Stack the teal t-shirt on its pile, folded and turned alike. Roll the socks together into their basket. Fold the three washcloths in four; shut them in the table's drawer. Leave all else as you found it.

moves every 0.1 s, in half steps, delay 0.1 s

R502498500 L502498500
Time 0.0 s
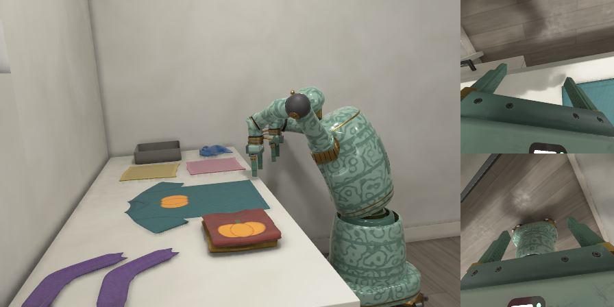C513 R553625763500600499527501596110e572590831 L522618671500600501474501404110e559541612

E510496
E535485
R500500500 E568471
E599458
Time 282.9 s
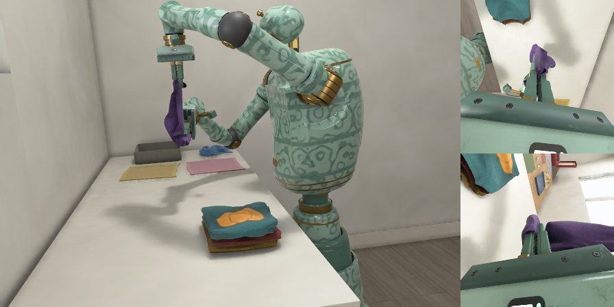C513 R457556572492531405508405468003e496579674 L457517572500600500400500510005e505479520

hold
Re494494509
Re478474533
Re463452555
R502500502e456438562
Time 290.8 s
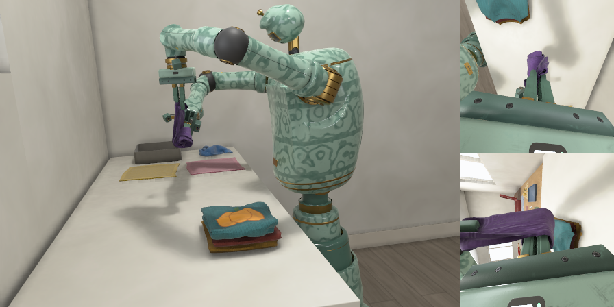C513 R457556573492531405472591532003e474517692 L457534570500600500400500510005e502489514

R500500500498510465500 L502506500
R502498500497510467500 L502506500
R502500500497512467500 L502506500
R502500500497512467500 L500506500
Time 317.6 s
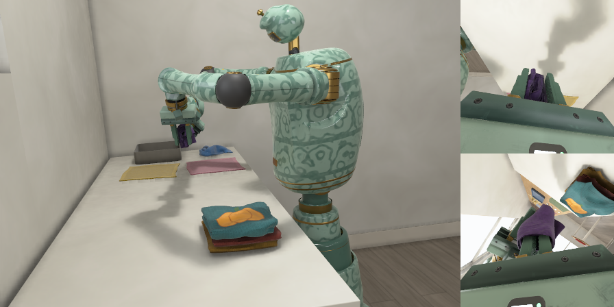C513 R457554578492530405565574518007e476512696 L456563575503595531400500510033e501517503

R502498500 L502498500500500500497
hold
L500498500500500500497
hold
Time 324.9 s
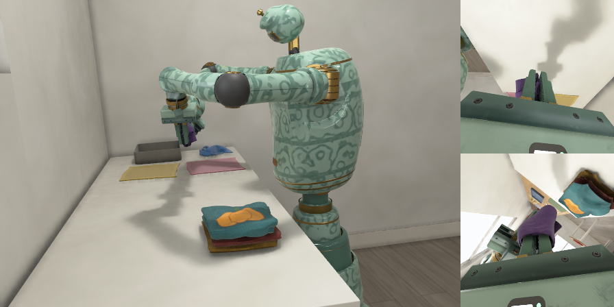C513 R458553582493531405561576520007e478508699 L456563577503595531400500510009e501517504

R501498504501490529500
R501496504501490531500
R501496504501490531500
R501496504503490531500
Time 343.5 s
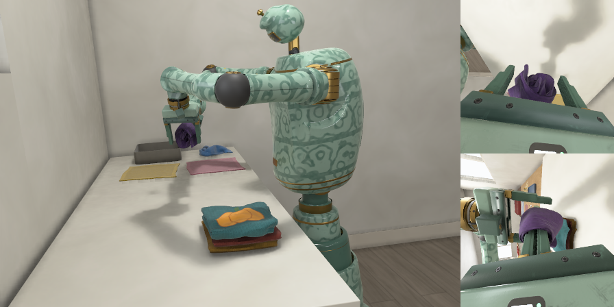C513 R458552583492531405467589532004e478511701 L458563578502595531400499510090e501517503

L503492519
L502496511
hold
hold
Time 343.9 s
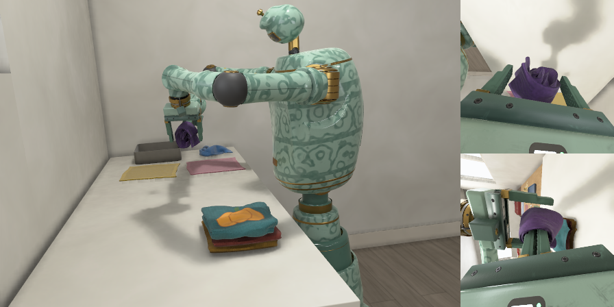C513 R458552583492531405467589532004e478511701 L458561581502595531400499510090e499516505

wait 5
L502498500500500500497
hold
L500500500500500500497
hold
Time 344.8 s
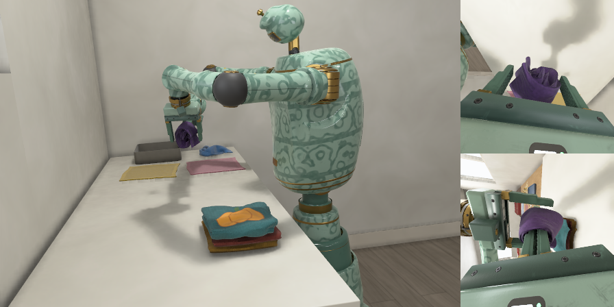C513 R458552583492531405467589532004e478511701 L458561581503595531400500510087e499516505

L500500500500500500497
hold
L500500500500500500497
hold
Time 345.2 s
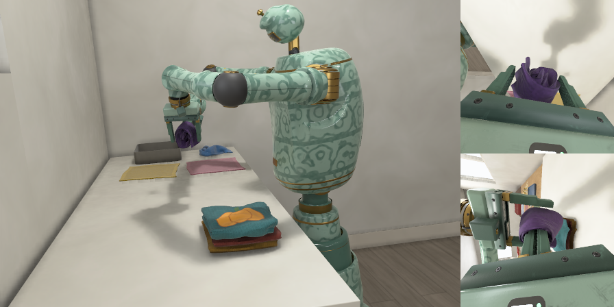C513 R458552583492531405467589532004e478511701 L458562581503595531400500509080e499516506

L498500500500500500497
hold
L500500500500500502497
L500500500
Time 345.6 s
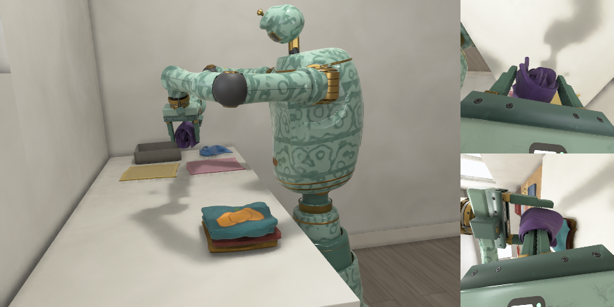C513 R458552583492531405467589532004e478511701 L458562581503595531400500509074e499516506

L498500498500500500497
hold
L500500500500500500497
hold
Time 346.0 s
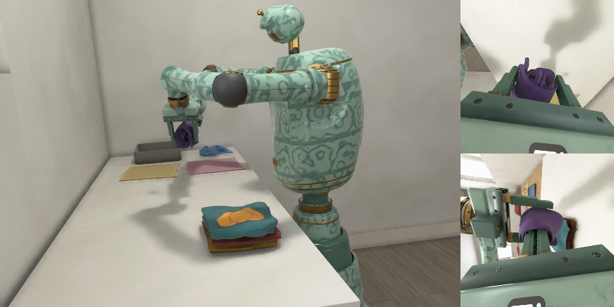C513 R458552583492531405467589532004e478511701 L457562580502595531400499509068e499516506

L502498500500500500497
hold
L502498500500500500497
hold
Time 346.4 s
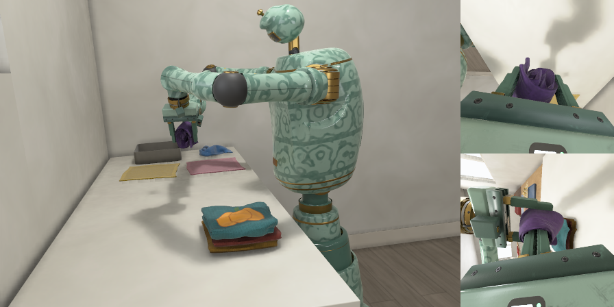C513 R458552583492531405467589532004e478511701 L457562580502595531400499509062e499516506

L500500500500500500497
hold
L502500500500500500497
L502498500
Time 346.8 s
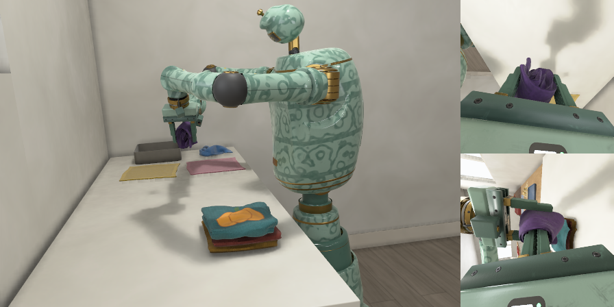C513 R458552583492531405467589532004e478511701 L457562580502595531400499509056e499516506

L502498500500500500497
hold
L500500500500500500497
hold
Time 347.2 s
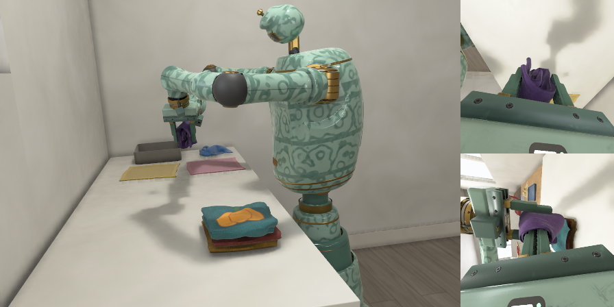C513 R458552583492531405467589532004e478511701 L457562581502595531400499509050e499516506

L502498500500500500497
L502498500
L502498500500500500497
hold
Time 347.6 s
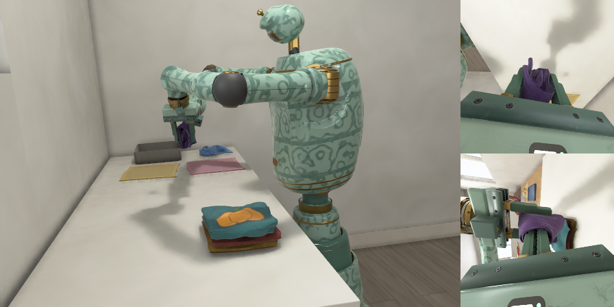C513 R458552583492531405467589532004e478511701 L457562581502595531400500509045e499516506

L500500500500500500497
hold
L502500500500500500497
L502498500
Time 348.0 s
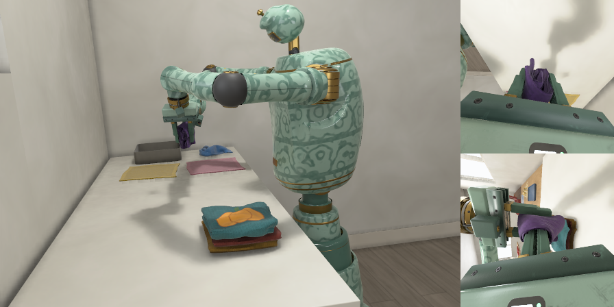C513 R458552583492531405467589532004e478511701 L457562580503595531400500509039e499516506

L500498500500500500497
hold
L502500500500500502497
hold
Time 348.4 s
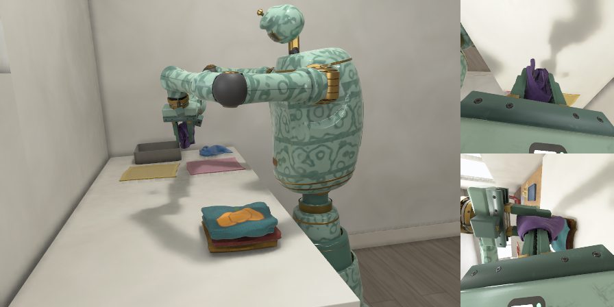C513 R458552583492531405467589532004e478511701 L457562580503595531400500509033e499516506

L502498500500500500497
hold
L500500500500500500497
hold
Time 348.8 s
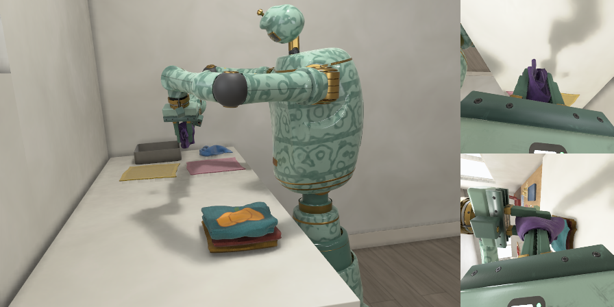C513 R458552583492531405467589532004e478511701 L457562580502595531400499509028e499516506

L502498500500500500497
hold
L500498502500500500497
hold
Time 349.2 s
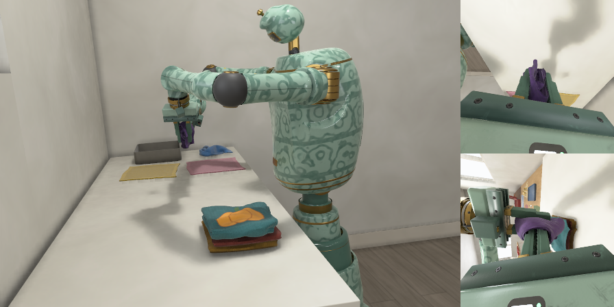C513 R458552583492531405467589532004e478511701 L457562580502595531400499509023e499516506

L502500500500500500497
hold
L502498500500500500497
hold
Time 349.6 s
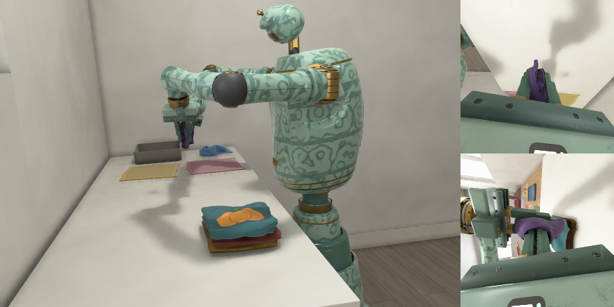C513 R458552583492531405467589532004e478511701 L457562580502595531400499509020e499516506

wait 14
R500500498
R501502496500498502505
hold
R502500498499498504500
